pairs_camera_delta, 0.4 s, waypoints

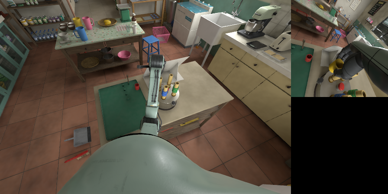R 55 -173 824, 1 51 86, 12 -86 50, 34, tips 19 29 149, 31 82 150, 8 81 150, -13 52 67. Base. Head -9 54. Camera 1653, 0 -59 -81

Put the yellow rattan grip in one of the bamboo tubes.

position x=+57 y=-19 z=-32 rotation rx=+1.2 ry=+2.7 rz=+3.3 grip=-15 thumb thumb_x=+3 thumb_y=+31 thumb_z=-9 index index_x=-3 index_y=-16 index_z=-4 middle middle_x=+0 middle_y=-15 middle_z=-6 ring ring_x=+0 ring_y=+1 ring_z=+1 | base forward=+0 left=+0 turn_left=+0.0 | head pan=+0.1 tilt=+0.0
